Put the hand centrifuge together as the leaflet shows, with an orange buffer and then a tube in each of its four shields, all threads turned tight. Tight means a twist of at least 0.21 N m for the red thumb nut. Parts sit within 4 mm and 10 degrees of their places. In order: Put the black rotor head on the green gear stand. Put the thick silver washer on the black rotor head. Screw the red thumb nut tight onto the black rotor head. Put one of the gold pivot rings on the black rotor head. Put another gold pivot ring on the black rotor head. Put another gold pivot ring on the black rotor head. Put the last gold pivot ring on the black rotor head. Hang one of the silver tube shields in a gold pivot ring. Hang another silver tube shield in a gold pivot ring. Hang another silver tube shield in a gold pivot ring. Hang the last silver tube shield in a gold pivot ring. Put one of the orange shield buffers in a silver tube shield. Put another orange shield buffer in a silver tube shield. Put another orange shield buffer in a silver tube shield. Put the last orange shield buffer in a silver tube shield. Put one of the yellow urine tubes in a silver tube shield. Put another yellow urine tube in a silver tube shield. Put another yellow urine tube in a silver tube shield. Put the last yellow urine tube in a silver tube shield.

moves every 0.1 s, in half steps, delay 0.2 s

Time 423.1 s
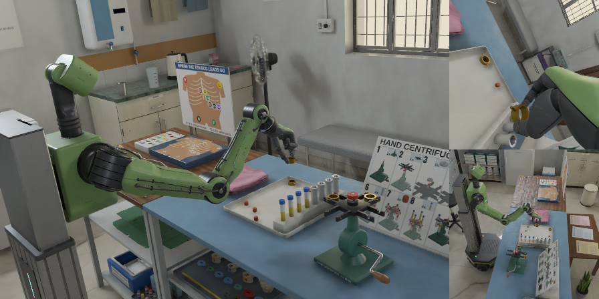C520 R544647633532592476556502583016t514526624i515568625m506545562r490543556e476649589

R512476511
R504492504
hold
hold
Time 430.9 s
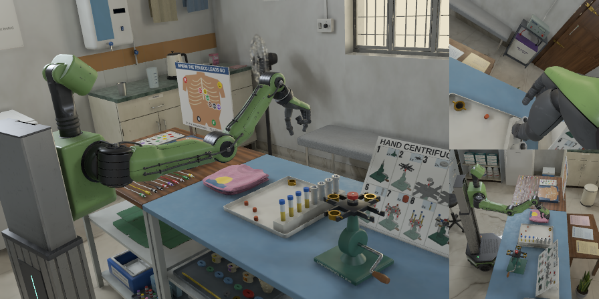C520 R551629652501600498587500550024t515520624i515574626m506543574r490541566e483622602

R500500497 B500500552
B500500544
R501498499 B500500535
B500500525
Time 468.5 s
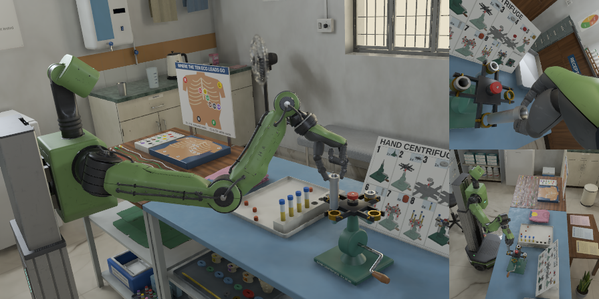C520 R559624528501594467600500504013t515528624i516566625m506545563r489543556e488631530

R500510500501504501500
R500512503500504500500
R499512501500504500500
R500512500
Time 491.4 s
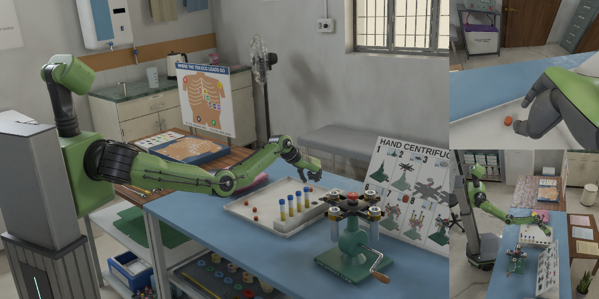C520 R564684656503594534600500491014t515526624i515567625m506543575r490540566e480651595

R500538506t500504501i500497501
R500532500
R500520500t500504500i500496500
R500506500500500500500t500506500i501493500
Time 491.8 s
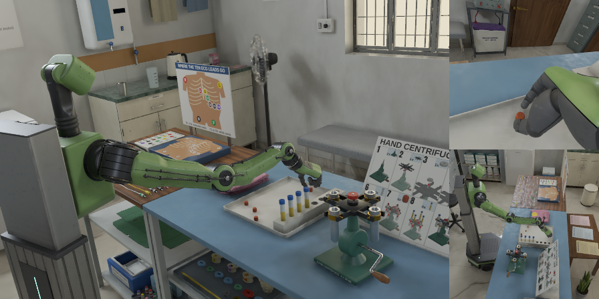C520 R564692660501594534600500495011t515529624i515565626m506543575r490540566e480648599

R500500500
Rt500505500i501494500
Rt500504498i500496498m500500499r500500499
Rt501508497i501492497m500500497r500500498
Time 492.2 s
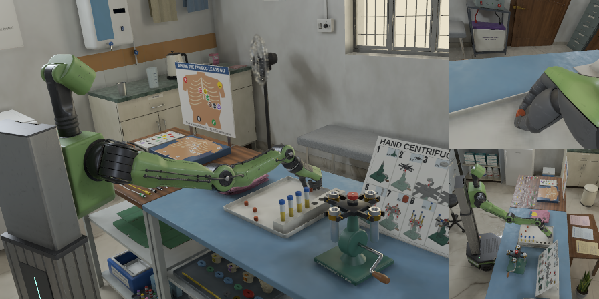C520 R565693660501594534600500495004t515533625i516560626m506543575r490540566e480648599

Rm500500498
R500498500t500502500i500498500m500499500r500500501
Rt500499501i500501501m500500502
R500496500t500497501i500503501
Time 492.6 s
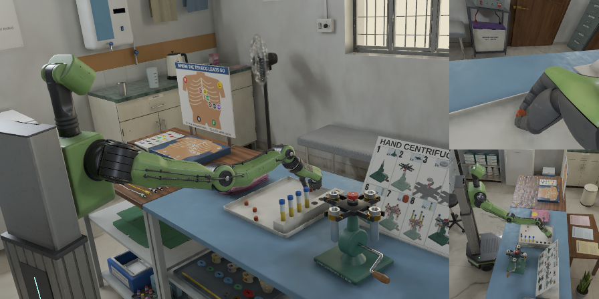C520 R565693659501594534600500495004t515533624i516560626m506543573r490540565e480648599

R499494501t500496500i500504500
R499474501t500495500i499504500
R500454500500502500500t500494499i499507499
R500442500t500497499i499505499
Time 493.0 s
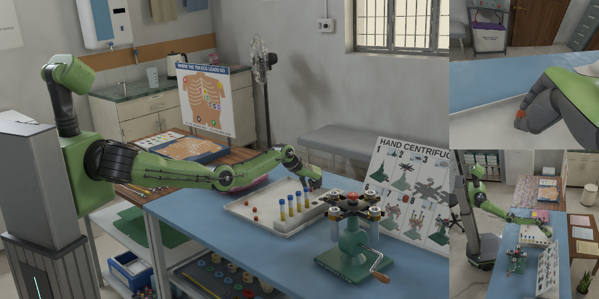C520 R565692660501594534600500495009t515530625i516563626m506543574r490540566e480648599

R499448499i500503499
R500468500
R500488500i500499500
R499500501500500500500
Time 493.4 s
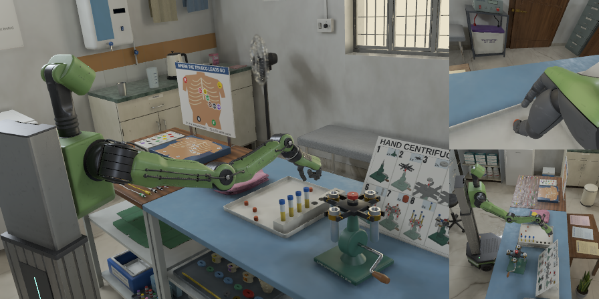C520 R564682659502594534600500494015t515526624i515568625m506543575r490540566e481647599

hold
hold
R500520500
R500540500
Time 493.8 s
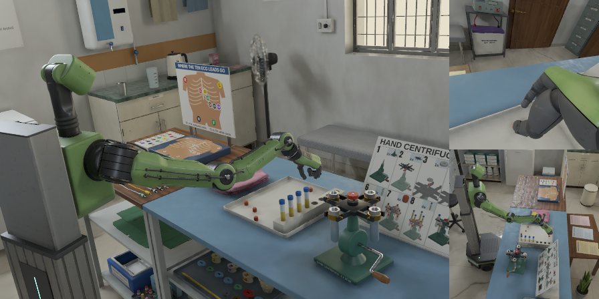C520 R564681660502594534600500494015t515526624i515567625m506543574r490540566e481647599

R500548500500498500500
R501538501t500503500i500495500
R500532500t500504500
R499528499i500494500
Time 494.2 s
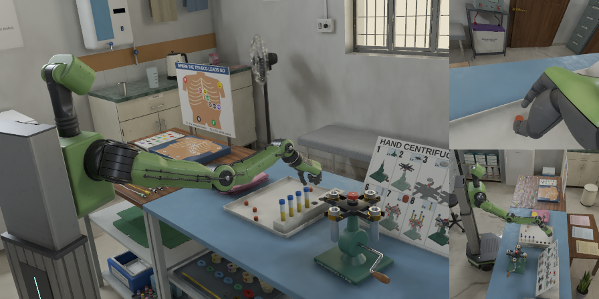C520 R565688660502594534600500495015t515526624i515567626m506543574r490540566e480648599

R499518499t500504500i501494500
Ri501494500
Rt500503500i501494500
R499500501t500501500i500497499
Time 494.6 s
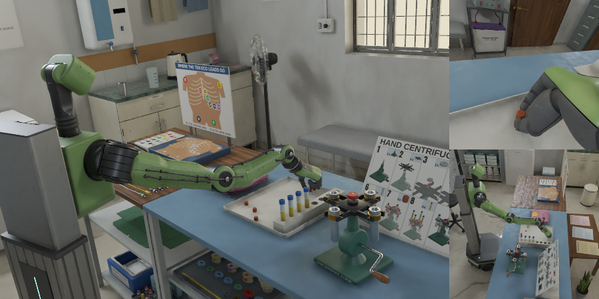C520 R565693660502594534600500495006t515531624i516560626m506543574r490540566e480649599

Rt501506498i501494497m500500498r500500498
Rt501510497i501490496m500500497r500500497
R500496500t501512496i502490496m500500497r500500497
R500474500t501511497i502490497m500500497r500500497
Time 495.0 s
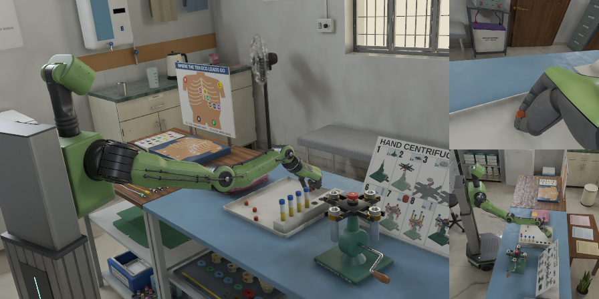C520 R564693660502594534600500495005t515531624i516557625m506544573r490540565e480649599

R501450496500502500500m500500497r500500497
R509430478499508501500m500500497r500500497
R519424452496514504500i501489496m500500497r500500497
R530424422495520506500
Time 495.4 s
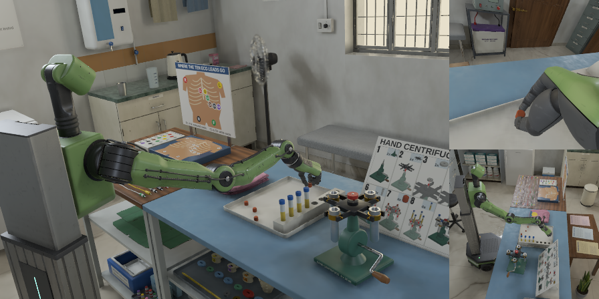C520 R565685658502594534600500493004t515532624i516558625m506544569r490540561e481648598

R536430401493526507500m500500497r500501497
R538438386495530509500
R535442381496532507500m500500497r500501498
R532444378496532504500
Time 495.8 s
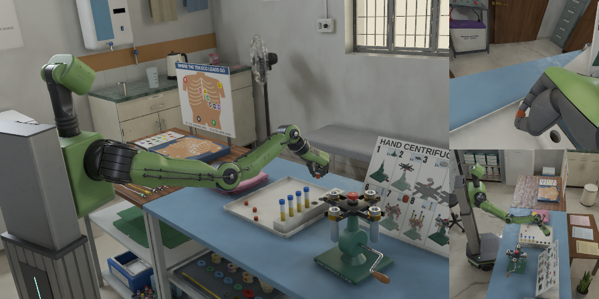C520 R572671639503595530597504475004t515532624i516557625m507544566r490541557e486643591

R531446377497532503500m500501498r500501499
R531448374499532501500
R528448374499534499500
R522450374500534497500
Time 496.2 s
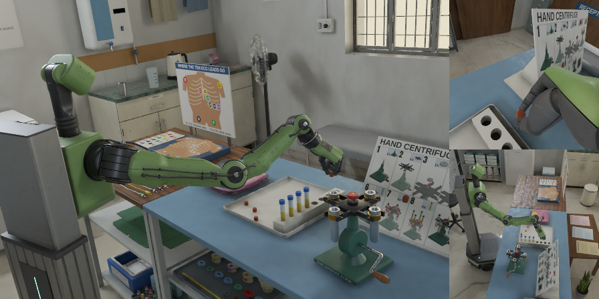C520 R579659614508596527588506454005t515532624i516557625m507545564r490542556e492638580

R519450374500532497500
R518450373500532494500
R516450372501534493500
R514452372501534493500
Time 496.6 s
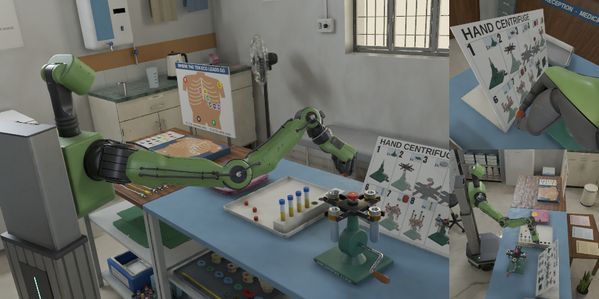C520 R585649589516596525575504434005t515532624i516557625m507545563r490542556e495634567

R511456372501532493500
R508466372500534492500
R505478378498532493500
R504492401498526496500
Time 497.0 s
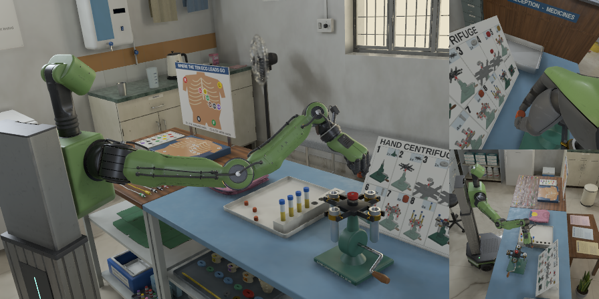C520 R588640562527594520557501418005t515532624i516557625m507545563r490542556e496629555

R501502431499520499500
R498506466
hold
hold
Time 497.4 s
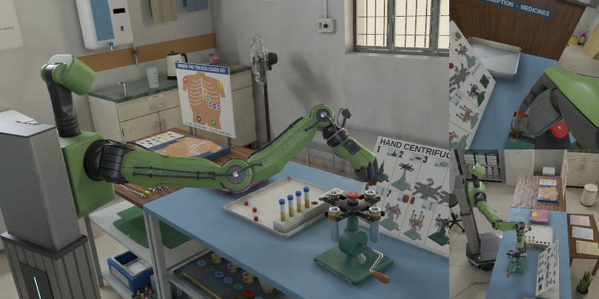C520 R589639547531594516545500411005t515532624i516557625m507545563r490542556e496627549

hold
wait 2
R499510501500504500500
R496522502499506501500t501508498i501492498r500501500
R497526503499506501500t500503499i500497499r500501500
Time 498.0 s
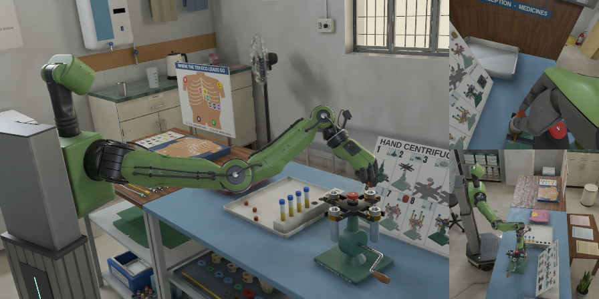C520 R589639546531594515545500411005t515532624i516557625m507545563r490542556e496627548

R499520501500506500500t500499500i500501500r500499500
R499512501t500498500i500502500r500499500
Rt500497500i500503500
Rt500496500i499504500
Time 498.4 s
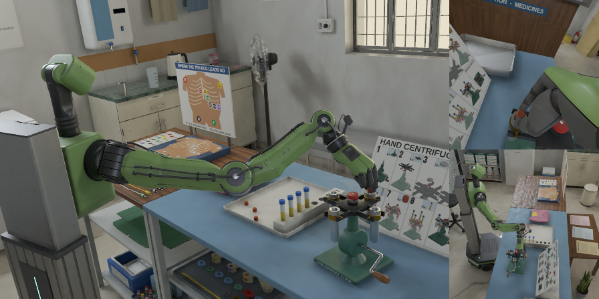C520 R588644547531594513541499409006t515531624i516558626m507545563r490543556e496629548

Ri499505500m500500501r500500501
Rt500499500i499505500m500500502r500499505
Rm500499507r500498506
R500498500m500499504r500498506
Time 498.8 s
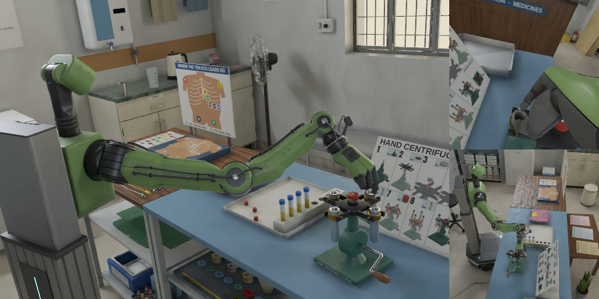C520 R588644547531594513541500409013t515527624i515564626m507545564r490542557e496629548

R500490500r500499505e500490500
R500476500m500499504e500474500
R500458500e500460500
R499446501r500500501e500452500
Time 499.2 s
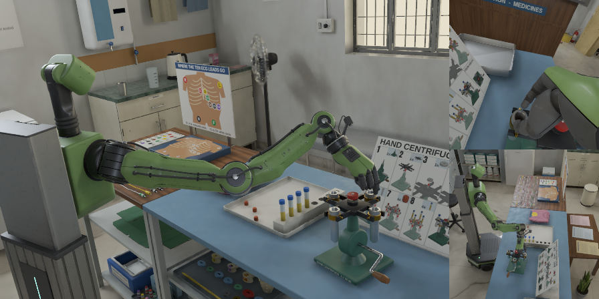C520 R588643547531594513541500409013t515527624i515566626m507544568r490540564e496627548

R499442501m499500502e500450500
R500446500m499501502e500450500
R501450499e500452500
R500454500m500501501e500454500
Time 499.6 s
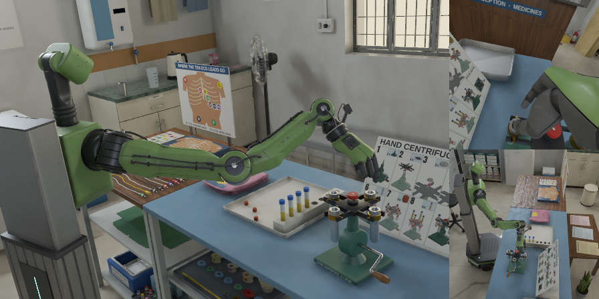C520 R588632547531594514541500409013t515527624i515566626m506543573r490540566e496617548

R500464500e499458501
R501482501e499476501
hold
hold
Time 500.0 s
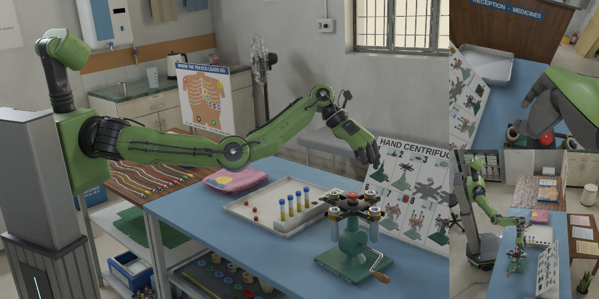C520 R588624546531594513541500409013t515527624i515566626m506543574r490540566e496609548

hold
R497496500
R496498502t500501501i500499500
R488508516494498503500t501503500i501495499
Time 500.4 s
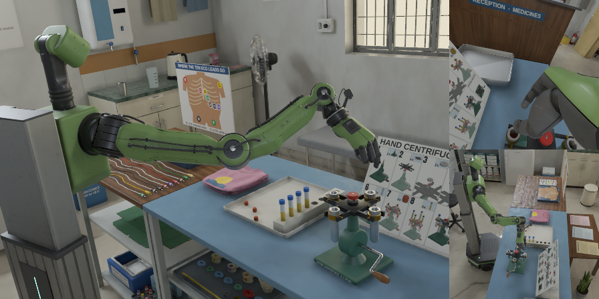C520 R588624547531594513541500409013t515527624i515566626m506543574r490540566e496609548

R476522535487496505500t500501500i500499500
R458536562480492507500
R440548581476486505500
R425556591476482503500
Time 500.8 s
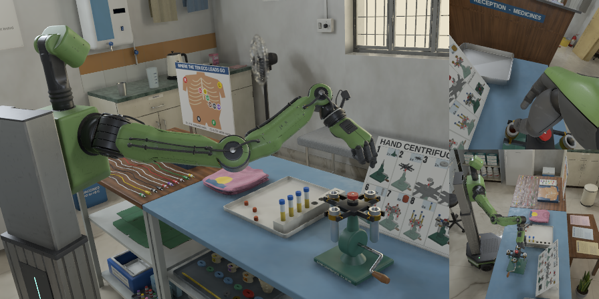C520 R585627551529595509543495410010t515529624i515564625m506544574r490540566e495614548

R419558592480478501500
R417558589484474499500
R414556586489470498500
R408556584493468496500
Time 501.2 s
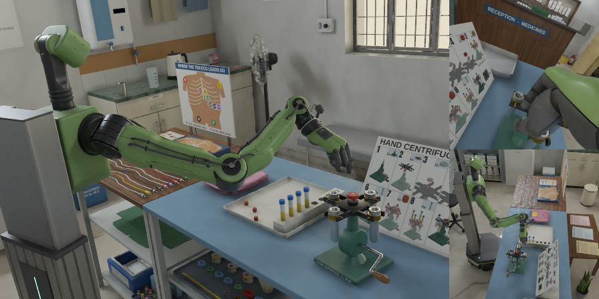C520 R572637566528596498552483416012t515528624i515565626m506544574r490540566e491625547

R406554580497466494500
R403554577503466497500
R402552573507466498500
R400554569510468501500
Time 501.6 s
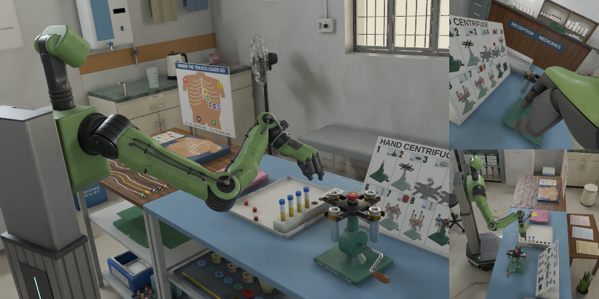C520 R553648583532595498568476431012t515528624i515565626m506544574r490540566e484637542

R398558564513468504500
R399566554517472508500
R402574546517478510500
R405580536518484516500
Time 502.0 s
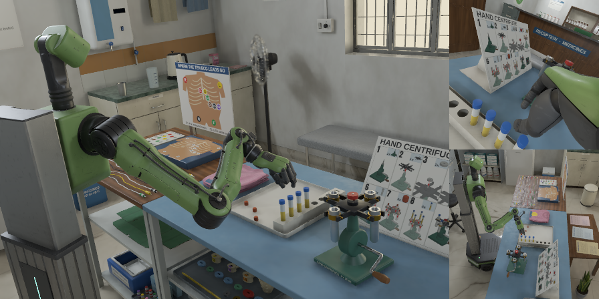C520 R530661598531594513584480449012t515528624i515565626m506544574r490540566e473650537

R409580528516488518500
R425568521515492516500
R447550514511494512500
R471528509
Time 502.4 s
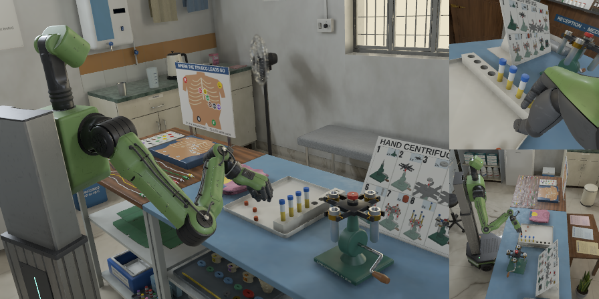C520 R513675604520594526590493456012t515528624i515565626m506544574r490540566e463658534

hold
R497502503501500501500
R499500501
hold
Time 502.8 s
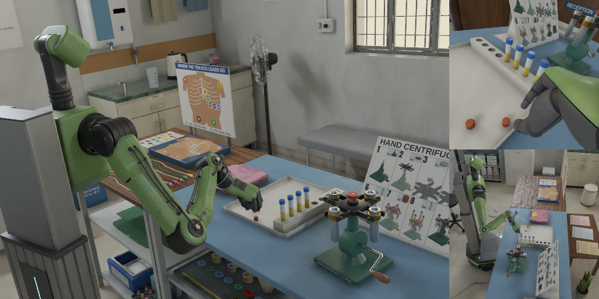C520 R506682605514594531591500459012t515528624i515565626m506544574r490540566e457661533

R499500501
R506512514500492500500
R514526529500482500500
R514536529500480500500
R508540518500484500500t500502500i500496500
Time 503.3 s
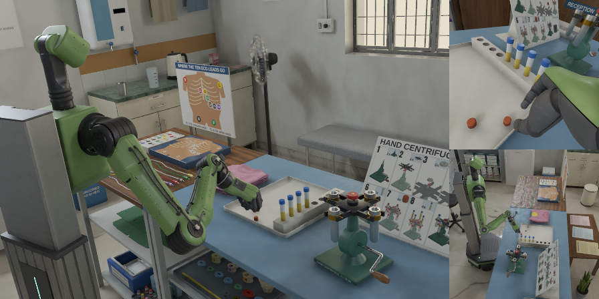C520 R507683607513594532592500462012t515528624i515565626m506544574r490540566e456662534

R502538507500488500500t500504500i501494500
R500534500500490500500t500504500i501494500
R500522500500492500500t500504500i501494500
R500510500t500504500i500494500
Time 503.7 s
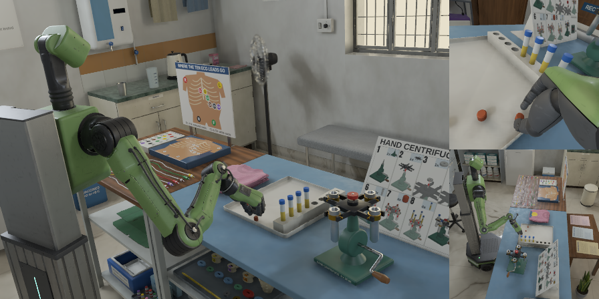C520 R508691611509594533596500472007t515531624i516561626m506544574r490540566e453664534

Rt500503499i500495498
Rt500507498i501492497m500500498r500501498
Rt501511496i502488495m500500497r500500497
Rt501512496i502489496m500500497r500500497
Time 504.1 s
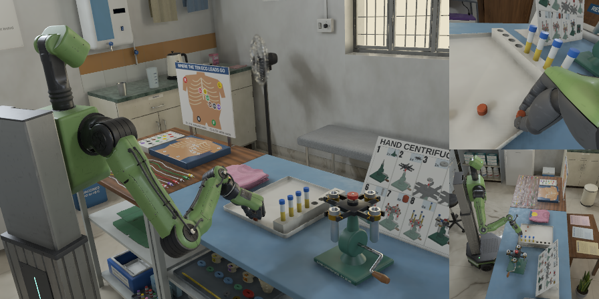C520 R508693611509594533597500475005t515531625i516558626m506544574r490540566e453664533

R500498500t501512497i502488496m500500497r500500497
R500482500500506500500t501512497m500500497r500500497
R500458500500512500500m500500497r500500497
R514434494498516496500
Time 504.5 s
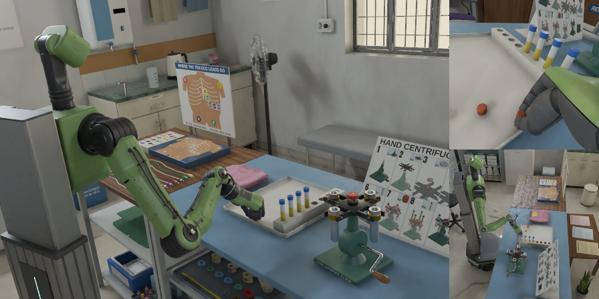C520 R508693611509594533597500475004t515532624i516558625m506544571r490540562e453664533

R530418484494520492500m500500497r500501497
R552408472489524488500
R570406461487526485500
R583412454485526484500m500500497r500501499
